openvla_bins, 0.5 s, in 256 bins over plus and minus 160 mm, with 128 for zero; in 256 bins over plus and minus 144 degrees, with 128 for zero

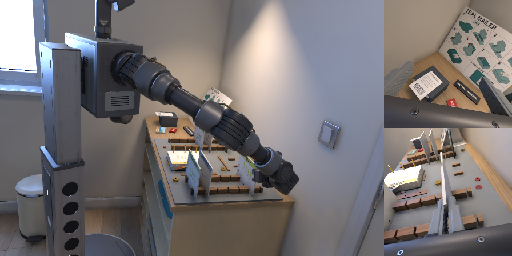R 266 182 1184, -27 -1 96, 96 3 27, 4. L -181 -292 1772, 47 29 83, 79 27 -55, 110. Base. Camera 652, 12 -94 -33

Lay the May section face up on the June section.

130 110 122 128 128 128 0 128 128 128 128 128 128 255 128 128 128
